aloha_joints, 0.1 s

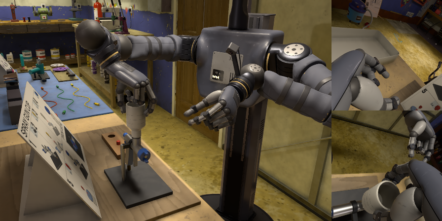R joints 95 12 -76 51 121 -96 -73, 578 -22 1032, -1 0 -100, -48 88 0, 49, tips 15 14 124, 24 78 125, 6 78 126, -10 41 66, -21 39 59. L joints 60 53 -57 136 18 -79 141, 551 142 1043, 64 -64 -43, -71 -71 0, 23, tips 16 -20 125, 15 -74 126, 6 -43 74, -10 -40 66, -22 -39 59. Torso joints 615. Base. Camera 1115 513 1311, -73 -59 -35, -63 78 1
[1.050, 0.929, -0.999, 2.367, 0.319, -1.384, 2.454, 0.24, 0.016, -0.020, 0.125, 0.015, -0.074, 0.126, 0.006, -0.043, 0.074, -0.010, -0.040, 0.066, -0.022, -0.039, 0.059, 1.657, 0.217, -1.322, 0.891, 2.111, -1.683, -1.275, 0.51, 0.015, 0.014, 0.124, 0.024, 0.078, 0.125, 0.006, 0.078, 0.126, -0.010, 0.041, 0.066, -0.021, 0.039, 0.059, 0.615, 0.000, 0.000, 0.000]

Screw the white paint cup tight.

[1.048, 0.929, -1.000, 2.367, 0.317, -1.383, 2.455, 0.24, 0.016, -0.020, 0.125, 0.015, -0.074, 0.126, 0.006, -0.043, 0.074, -0.010, -0.040, 0.065, -0.021, -0.039, 0.059, 1.665, 0.250, -1.354, 0.944, 2.130, -1.619, -1.209, 0.48, 0.015, 0.013, 0.124, 0.024, 0.077, 0.125, 0.006, 0.072, 0.126, -0.010, 0.041, 0.066, -0.021, 0.039, 0.060, 0.616, 0.000, 0.000, 0.000]
